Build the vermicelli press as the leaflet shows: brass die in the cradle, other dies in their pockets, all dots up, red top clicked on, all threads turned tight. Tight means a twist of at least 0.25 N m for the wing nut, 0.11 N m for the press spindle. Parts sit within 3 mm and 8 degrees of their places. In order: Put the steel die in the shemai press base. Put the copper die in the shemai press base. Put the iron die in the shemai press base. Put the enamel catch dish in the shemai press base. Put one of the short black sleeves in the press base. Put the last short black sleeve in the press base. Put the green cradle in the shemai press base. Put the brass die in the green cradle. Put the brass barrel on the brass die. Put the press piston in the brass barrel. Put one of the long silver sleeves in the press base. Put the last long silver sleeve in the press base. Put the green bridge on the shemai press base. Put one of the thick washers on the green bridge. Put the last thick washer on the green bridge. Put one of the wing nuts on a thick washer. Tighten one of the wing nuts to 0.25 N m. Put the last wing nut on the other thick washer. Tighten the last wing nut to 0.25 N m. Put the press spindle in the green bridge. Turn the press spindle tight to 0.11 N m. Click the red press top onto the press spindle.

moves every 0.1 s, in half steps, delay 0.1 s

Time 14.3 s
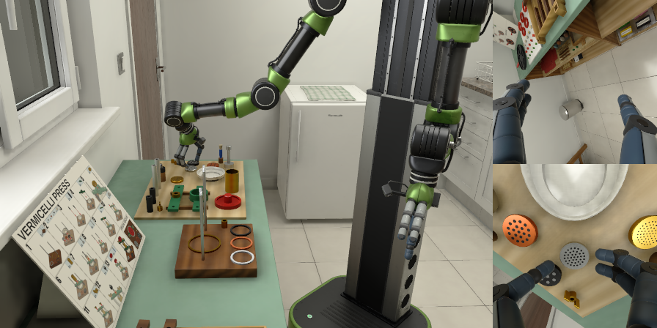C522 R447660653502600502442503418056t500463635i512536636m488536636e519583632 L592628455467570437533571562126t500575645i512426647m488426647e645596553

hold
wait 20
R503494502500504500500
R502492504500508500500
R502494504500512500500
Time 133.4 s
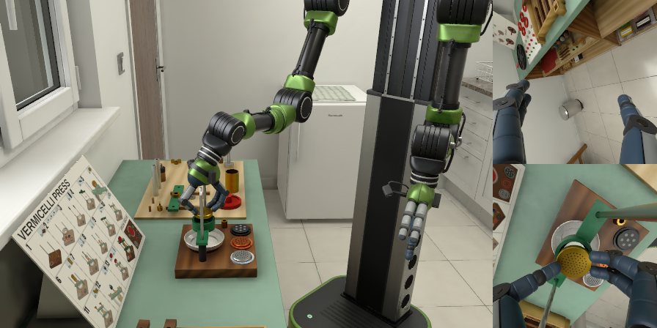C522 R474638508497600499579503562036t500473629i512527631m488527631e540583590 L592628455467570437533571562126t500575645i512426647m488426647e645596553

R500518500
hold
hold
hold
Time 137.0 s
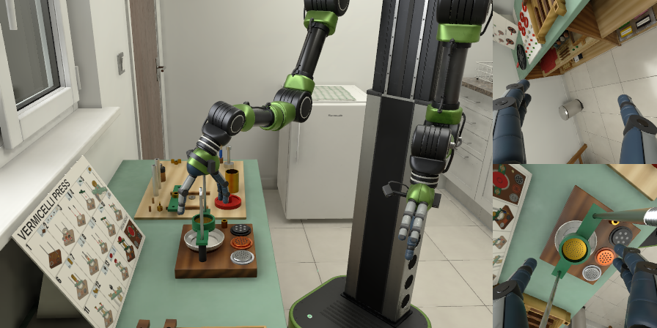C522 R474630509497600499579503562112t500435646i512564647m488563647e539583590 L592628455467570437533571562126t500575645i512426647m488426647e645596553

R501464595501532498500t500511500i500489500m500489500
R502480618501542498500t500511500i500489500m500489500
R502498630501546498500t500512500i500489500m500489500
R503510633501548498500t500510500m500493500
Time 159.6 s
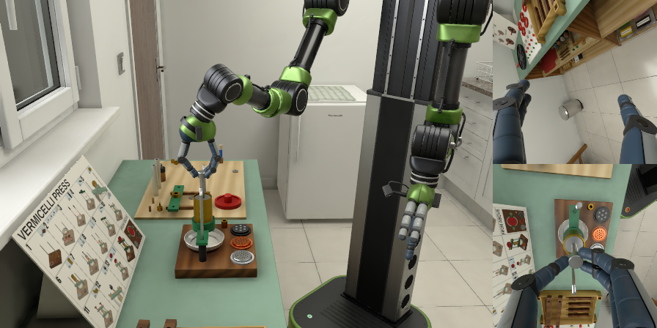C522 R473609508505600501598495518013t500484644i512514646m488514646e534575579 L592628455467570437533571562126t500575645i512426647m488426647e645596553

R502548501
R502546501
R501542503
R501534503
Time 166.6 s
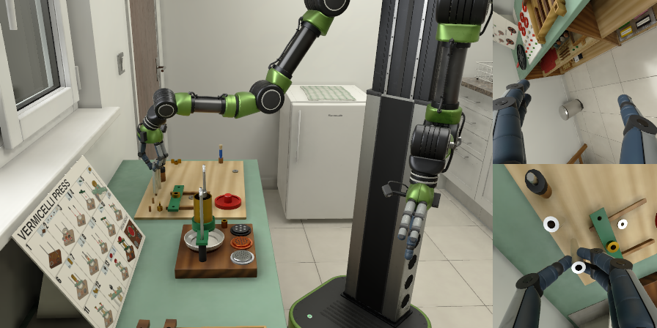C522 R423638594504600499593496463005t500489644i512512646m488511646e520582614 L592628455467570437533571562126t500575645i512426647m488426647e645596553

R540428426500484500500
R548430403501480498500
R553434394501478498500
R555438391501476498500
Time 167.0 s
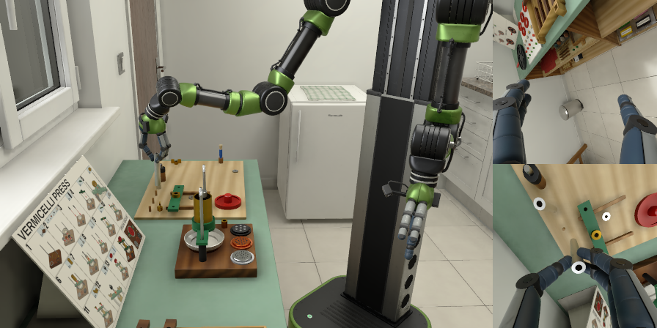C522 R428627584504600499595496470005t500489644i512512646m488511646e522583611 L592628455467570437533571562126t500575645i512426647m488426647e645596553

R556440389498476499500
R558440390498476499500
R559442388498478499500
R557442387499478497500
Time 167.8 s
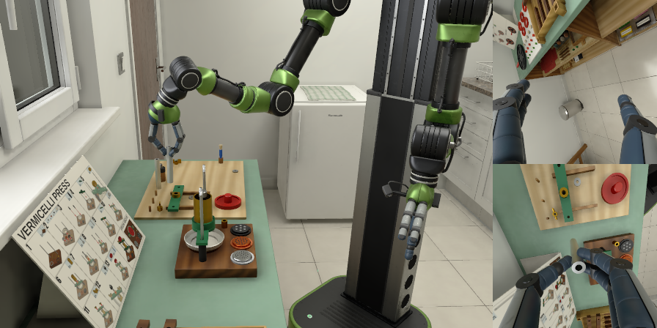C522 R446607545505600501600495497005t500489644i512512646m488511646e525579595 L592628455467570437533571562126t500575645i512426647m488426647e645596553

R558442390498478499500
R559442388499476497500t500515493i500486494
R557442387501476498500
R556442389501476498500
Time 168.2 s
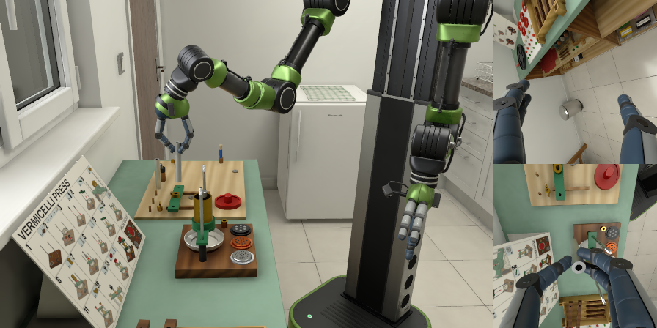C522 R455598526505600502599495511005t500489644i512511646m488511646e525574585 L592628455467570437533571562126t500575645i512426647m488426647e645596553

R556442389500478500500
R558444390498478499500
R558446390498476499500
R556452394498478499500
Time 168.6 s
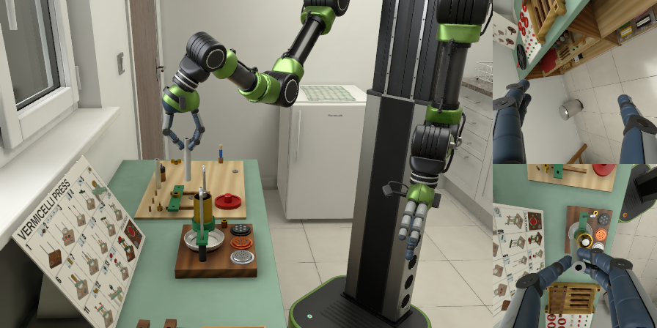C522 R465588507505600503597494524005t500489644i512511646m488511646e526566573 L592628455467570437533571562126t500575645i512426647m488426647e645596553

R552462401500480500500
R540480421500486500500
R528496447500490500500
R515504474
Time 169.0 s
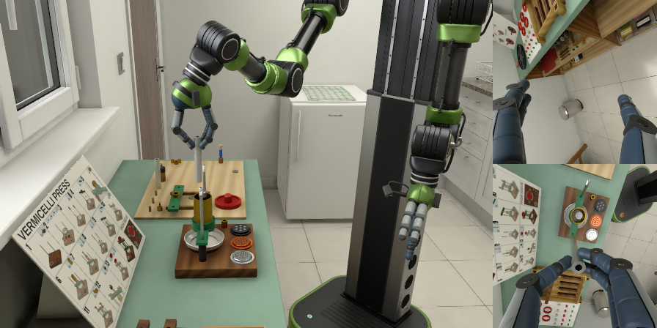C522 R473582489505600504593494536005t500489644i512511646m488511646e528556563 L593628455467570437533571562126t500575645i512426647m488426647e645596554

hold
hold
R501498503
hold
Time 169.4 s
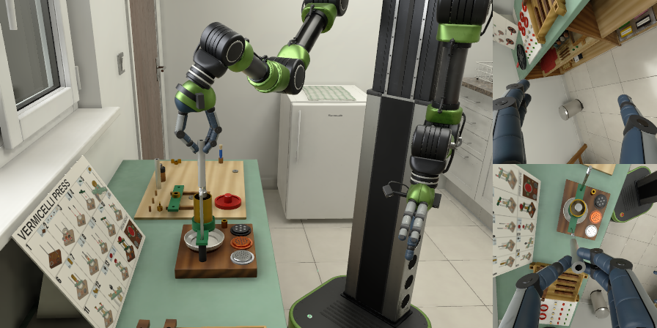C522 R475582485505600504592494538005t500489644i512511646m488511646e529554561 L593628455467570437533571562126t500575645i512426647m488426647e645596554

hold
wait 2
R499498506
hold
hold
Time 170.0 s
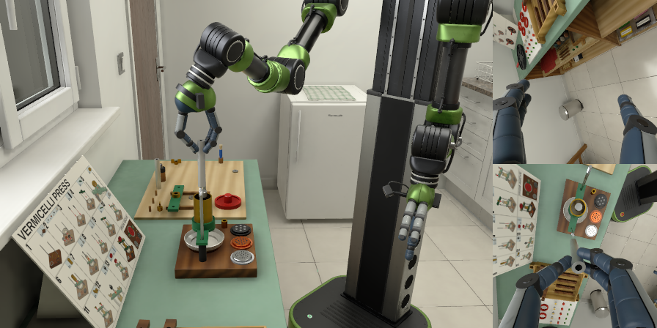C522 R475582485505600504592494538005t500489644i512511646m488511646e529554561 L593628455467570437533571562126t500575645i512426647m488426647e645596554

hold
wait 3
Rt500514494m500485493
hold
hold
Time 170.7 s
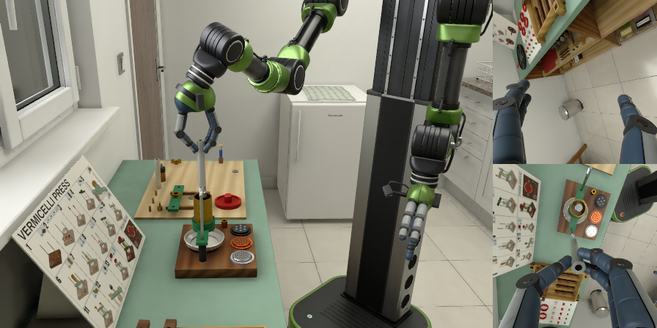C522 R475582486505600504592494538005t500489644i512511646m488511646e529555561 L593628455467570437533571562126t500575645i512426647m488426647e645596554

R499500511498500499500
R496504516499500497500
R494506519
R495506518
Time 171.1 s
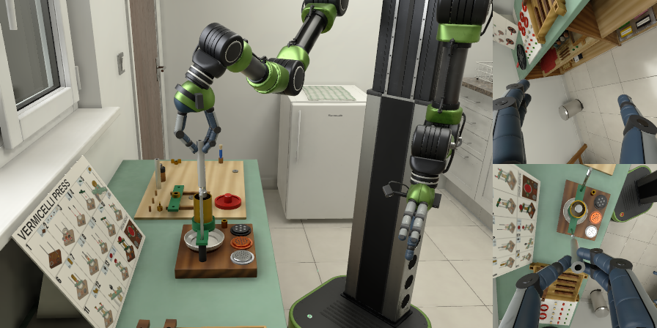C522 R474583487506600504592493538005t500489644i512511646m488511646e529555562 L593628455467570437533571562126t500575645i512426647m488426647e645596554

R497508514501500498500
R498510508
R500512504
R501512503
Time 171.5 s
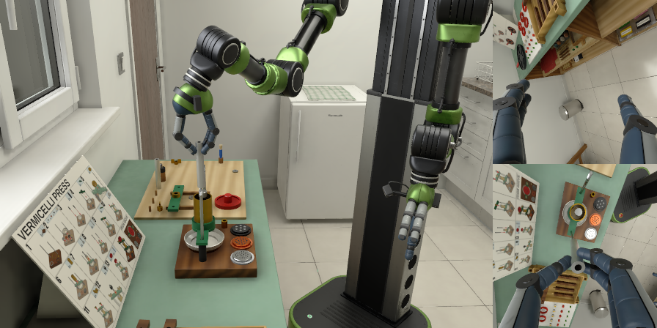C522 R474585489507600504592492538005t500489644i512511646m488511646e528557563 L592628455467570437533571562126t500575645i512426647m488426647e645596554

hold
hold
hold
hold
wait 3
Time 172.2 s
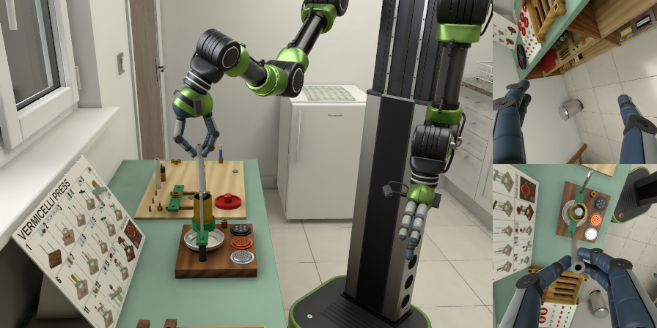C522 R474586488507600504592492537005t500489644i512511646m488511646e528557563 L592628455467570437533571562126t500575645i512426647m488426647e645596554

R501508503
R501518503499500502500
R502528504
R502534504498500503500
R501546503
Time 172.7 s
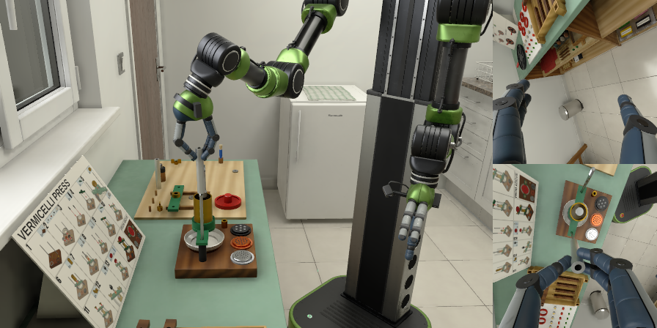C522 R474589488506600504592493537005t500489644i512511646m488511646e529558564 L593628455467570437533571562126t500575645i512426647m488426647e645596554

R501564503
R502594505
R500614504i500486494m500487495
R498616503
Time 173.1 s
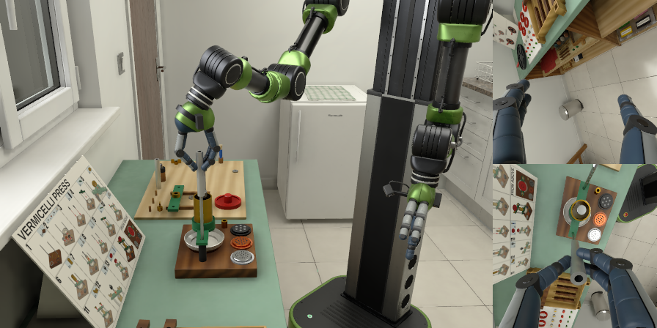C522 R474597488505600503592494538005t500488645i512511645m488510645e530561566 L593628455466570437533571562126t500575645i512426647m488426647e645596553

R500600504
R502578505
R502558504
R501540503
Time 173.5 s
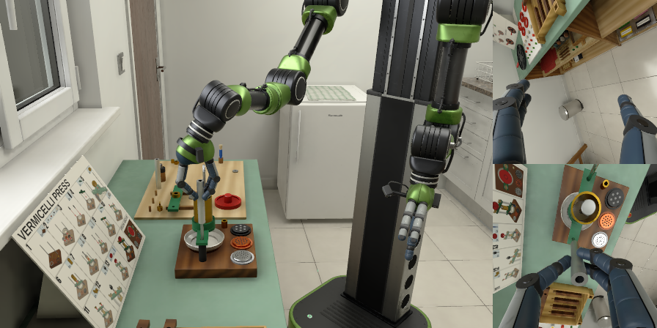C522 R474616489505600504592494538005t500489645i512511645m488510645e531564568 L592628455467570437533571562126t500575645i512426647m488426647e645596553

R501530503
hold
R501508503
R501500503
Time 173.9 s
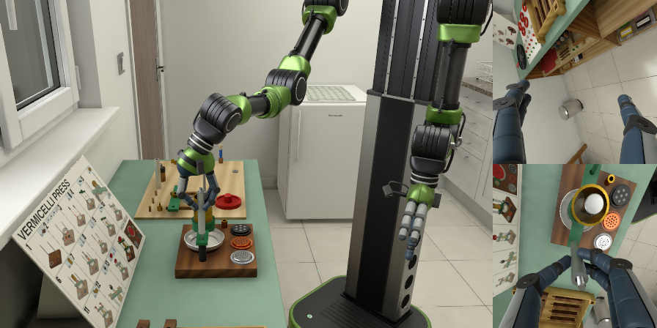C522 R474622489505600503593494537005t500489645i512511645m488510645e531564568 L592628455467570437533571562126t500575645i512426647m488426647e645596554

hold
hold
R501504503
R501508503
R501512503
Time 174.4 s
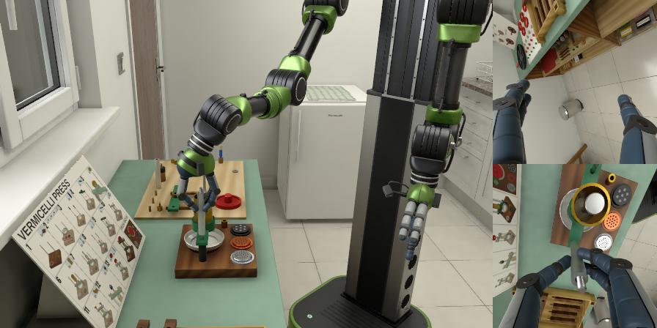C522 R474623489505600503593494537005t500488645i512511645m488510645e531564568 L593628455467570437533571562126t500575645i512426647m488426647e645596554

R501512503
hold
R501504503
hold
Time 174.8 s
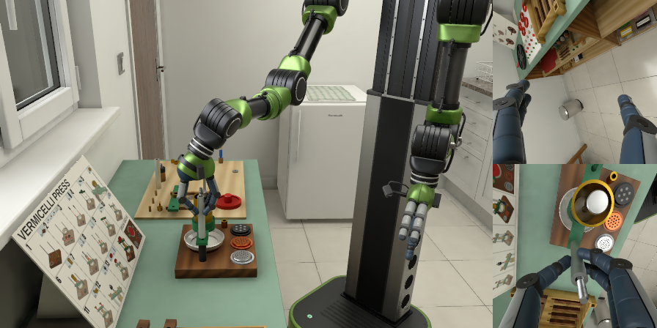C522 R474625489505600503593494537005t500488645i512511645m488510645e531564568 L592628455467570437533571562126t500575645i512426647m488426647e645596554

hold
hold
R501508503
R501518503
R501524503
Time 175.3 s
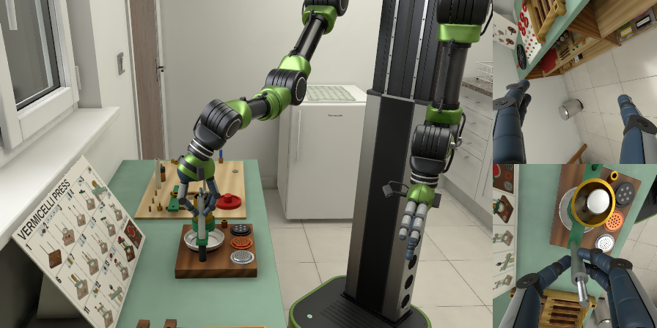C522 R474626489505600503593494537005t500488645i512511645m488510645e531564568 L593628455467570437533571562126t500575645i512426647m488426647e645596554

R501524503
R501524503
hold
hold
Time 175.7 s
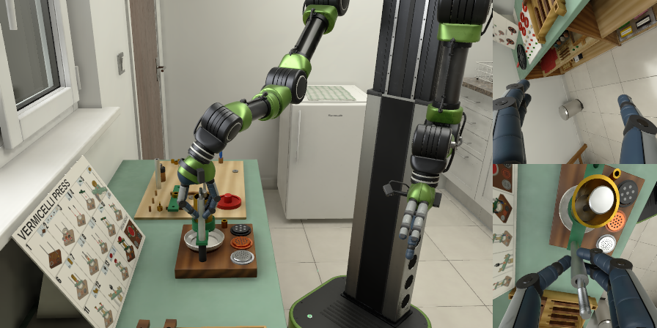C522 R474628488505600503593495538005t500489645i512511645m488510645e531563567 L593628455466570437533571562126t500575645i512426647m488426647e645596553

hold
R502514505
hold
Ri500484493m500488496
hold
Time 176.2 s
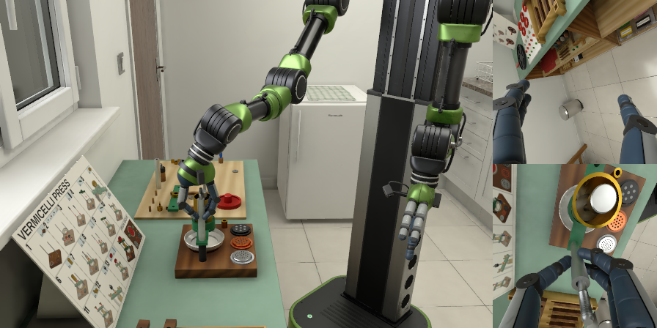C522 R474628488505600503593495538005t500489644i512512645m488510645e531563567 L593628455466570437533571562126t500575645i512426647m488426647e645596553

Rt500507497i500492497m500494498
R502512504t500499500i500500501m500499500
R502502504t500499500i500501500m500501500
R501482503t500498500i500503500m500502500
R501454503t500497500i500503500m500504500
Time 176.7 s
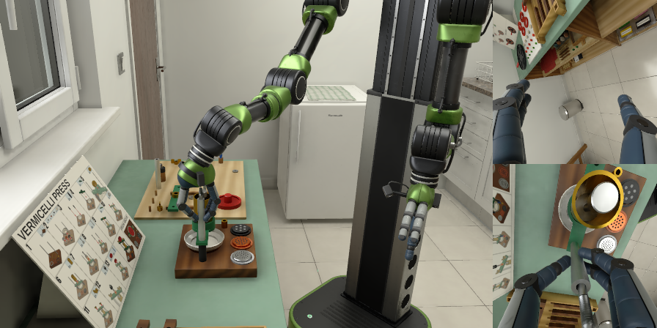C522 R474629488505600503593494537009t500487645i512514646m488511646e531563567 L592628455467570437533571562126t500575645i512426647m488426647e645597553

R501432503500500500500t500491500i500508500m500509500
R503418506t500485501i500516500m500517500
R502412508i500512501m500514501
R506414526i500507500m500508500
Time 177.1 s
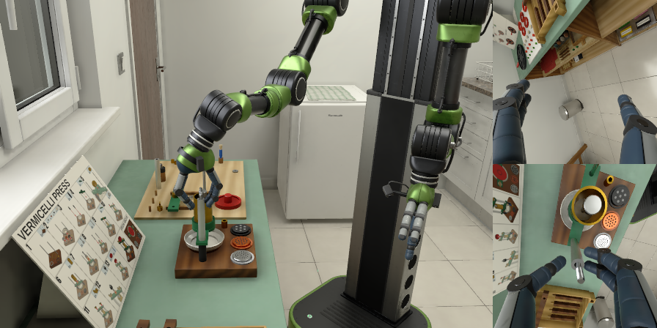C522 R474618489505600503593494537032t500476645i512525646m488523646e531564568 L593628455467570437533571562126t500575645i512426647m488426647e645596554

R510422556m500503500
R501444588500504500500m500501500
R476470608500508500500t500499500
R446496612501516498500
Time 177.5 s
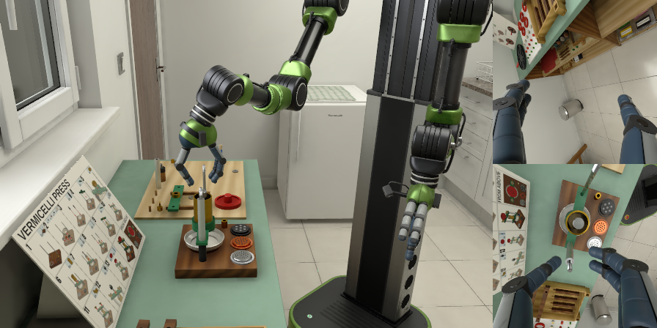C522 R474606498505600503593495537040t500471646i512529646m488528646e533569573 L592628455466570437533571562126t500575645i512426647m488426647e645596553

R420512604501522498500
R407520599501524498500
R404524597500526500500
R411524604502526501500
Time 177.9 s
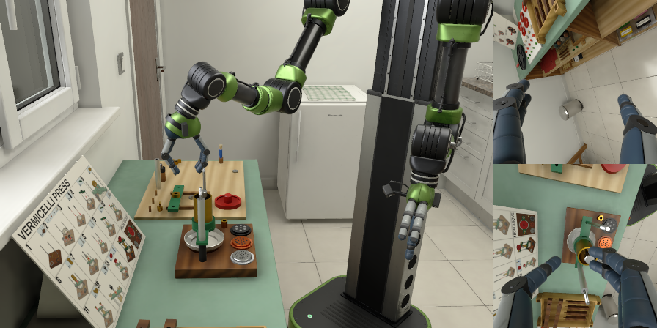C522 R461608515506600502597494525041t500471646i512529646m488529646e529574582 L592628455467570437533571562126t500575645i512426647m488426647e645596553

R422524610501526503500
R433524618499526502500
R440524622499526502500
R448524625499528502500
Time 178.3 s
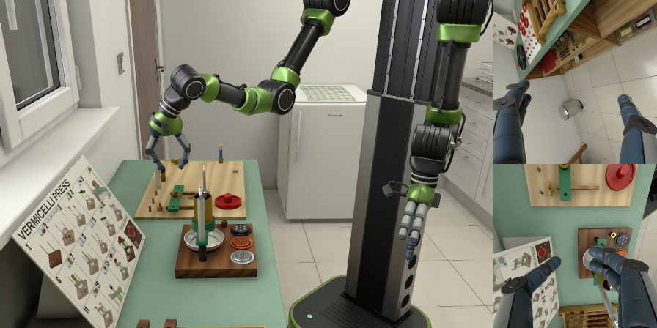C522 R448612534506600501599494510041t500470646i512529646m488529646e525577590 L592628455467570437533571562126t500575645i512426647m488426647e645596554

R451524626501528503500
R458526628502526501500
R459524629500526500500
R461524630500526500500
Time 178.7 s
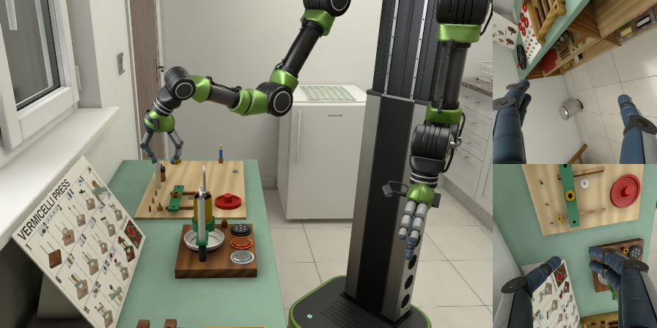C522 R439617555505600500600495494041t500470646i512529646m488529646e524581599 L592628455467570437533571562126t500575645i512426647m488426647e645596553

R461524630499526502500
R461524630502526501500
R459524629502526501500
R459526629502526501500
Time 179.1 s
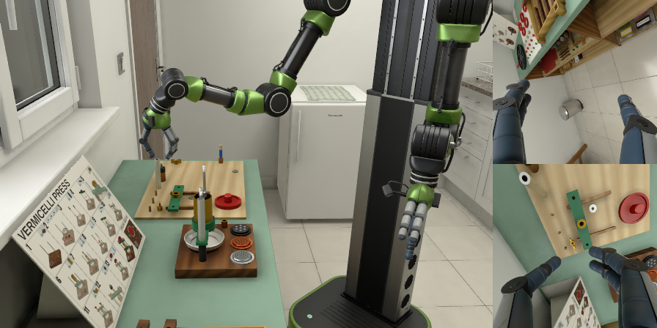C522 R432621577505600499598495479041t500470646i512529646m488529646e524583608 L592628455467570437533571562126t500575645i512426647m488426647e645596553

R459528629501526503500
R462532623501526503500
R465534616501526503500
R473538597500520500500
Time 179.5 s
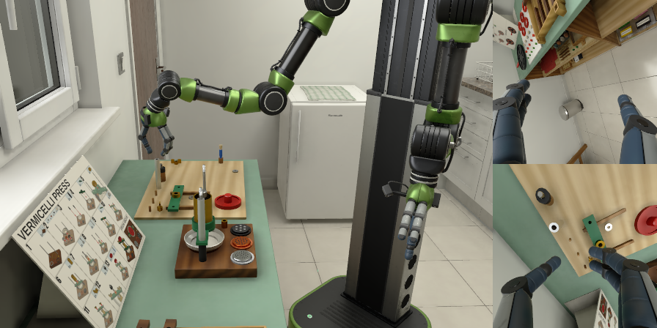C522 R425626599504600498593495464041t500470646i512529646m488529646e522584616 L592628455467570437533571562126t500575645i512426647m488426647e645596553

R480536567500514500500
R489528540
hold
hold
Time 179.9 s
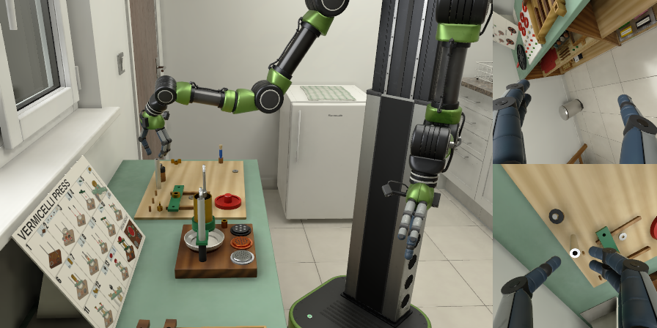C522 R422632610504600498590495457041t500470646i512529646m488529646e520583620 L592628455467570437533571562126t500575645i512426647m488426647e645596553

hold
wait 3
R504498498
hold
hold
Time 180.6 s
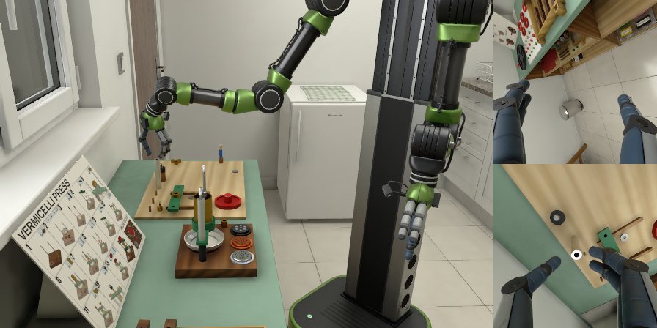C522 R422633610504600498590495456041t500470646i512529646m488529646e520583620 L592628455467570437533571562126t500575645i512426647m488426647e645596553

hold
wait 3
R502510501t500508500i500492500m500492500
R502524501t500512500i500489500m500489500
R504534500t500512500i500489500m500489500
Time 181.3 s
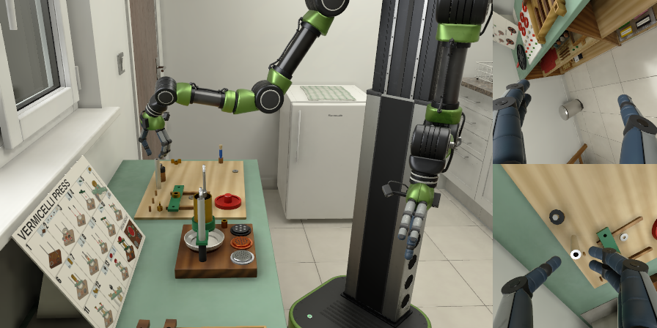C522 R422633610504600498590495456038t500472646i512527646m488527646e520583620 L592628455467570437533571562126t500575645i512426647m488426647e645596553

R503538499t500512500i500489500m500489500
R503538499t500505500i500496500m500496500
R503534499501500503500t500505500i500496500m500496500
Rt500501499i500499500m500499500
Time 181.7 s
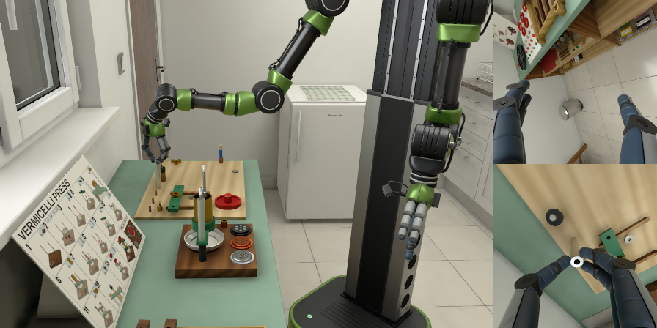C522 R422639610504600498590495456012t500486646i512515646m488515646e520584620 L592628455467570437533571562126t500575645i512426647m488426647e645596553

R503510499t500508496i500494498m500495498
R502502501t500514493i500489496m500490496
Rt500517491i500486494m500486494
Rt500516493
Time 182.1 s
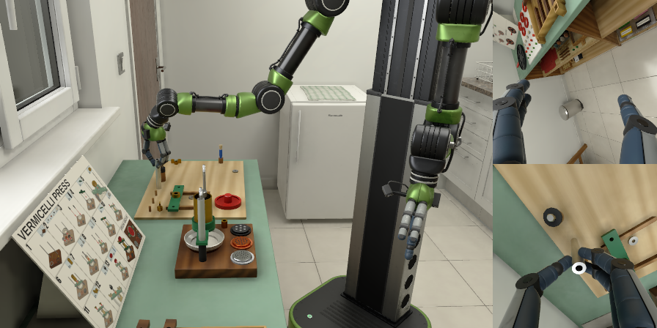C522 R422642610503600498590496456007t500489644i512513646m488513646e521584620 L592628455467570437533571562126t500575645i512426647m488426647e645596553

hold
Rt500514494
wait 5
R502482501
R503464499
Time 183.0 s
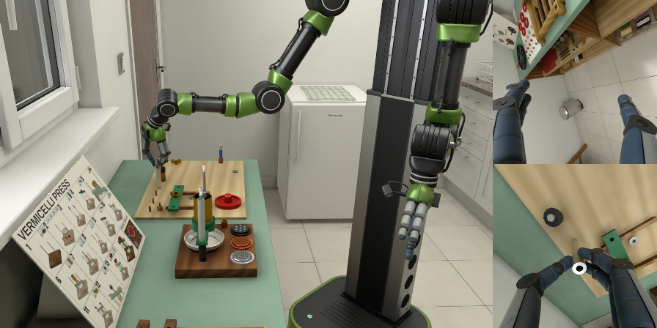C522 R422643610503600498590496456005t500490644i512513646m488513646e521584620 L592628455467570437533571562126t500575645i512426647m488426647e645596553

R508444491500498500500
R515434478500496500500
R531426453500488500500
R545422429498482499500
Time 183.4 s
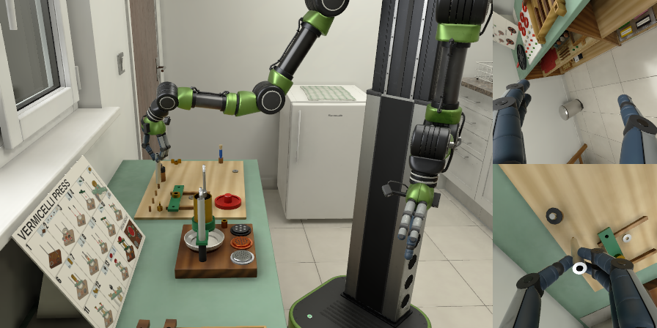C522 R423635608503600498590497457005t500490644i512513646m488513646e522584620 L592628455467570437533571562126t500575645i512426647m488426647e645596553

R558422409499476497500
R563424400499476497500
R565426394501474498500
R566428392499474497500
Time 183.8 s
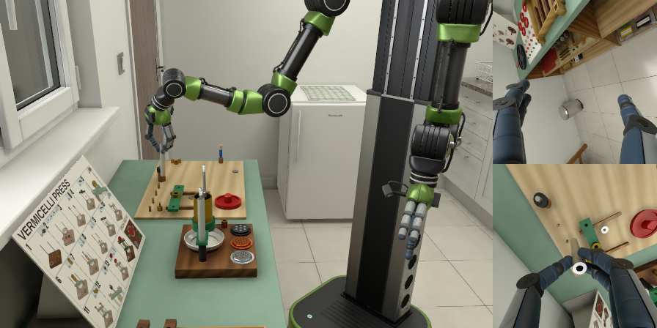C522 R431622595504600499595496468005t500490644i512512646m488513646e526586616 L592628455467570437533571562126t500575645i512426647m488426647e645596553

R566432392499474497500
R567432393498474499500
R566432392498474499500
R566430392498476499500
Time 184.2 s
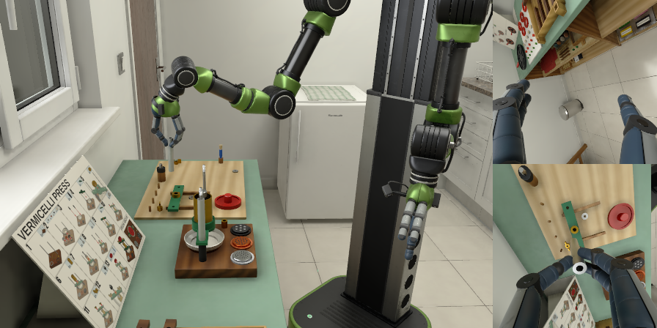C522 R442611576504600499598496483005t500490644i512512646m488513646e528586610 L592628455467570437533571562126t500575645i512426647m488426647e645596553

R565430394499476497500
R565432394499474497500
R566432395499474497500
R567432393498474499500
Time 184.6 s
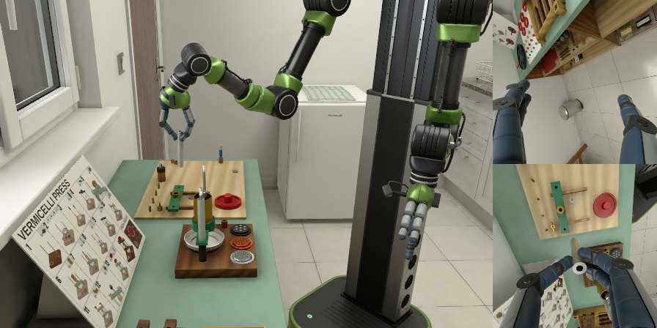C522 R452599558505600500600495498005t500490644i512512646m488513646e529584602 L592628455467570437533571562126t500575645i512426647m488426647e645596553

R567432393498474499500
R566434392498474499500
R564442396499476497500
R560452403501478498500
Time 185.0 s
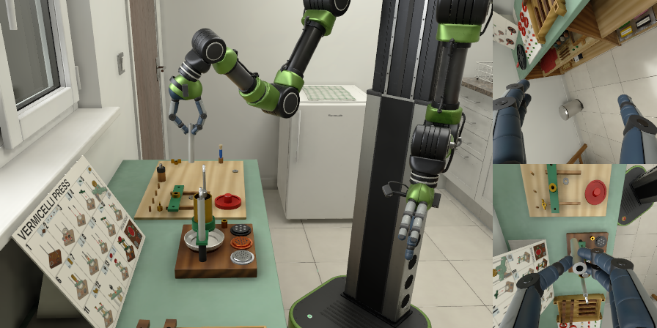C522 R463588539505600500599495513005t500490644i512512646m488513646e529580591 L592628455467570437533571562126t500575645i512426647m488426647e645596553

R549472422500484500500t500513494i500486494m500486494
R535490446498490499500
R520500472498496499500
hold
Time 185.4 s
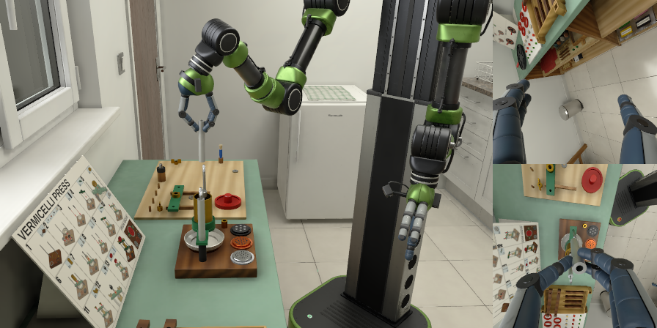C522 R472582524505600501597494524005t500490644i512512646m488512646e530575583 L592628455467570437533571562126t500575645i512426647m488426647e645596553

hold
hold
hold
hold
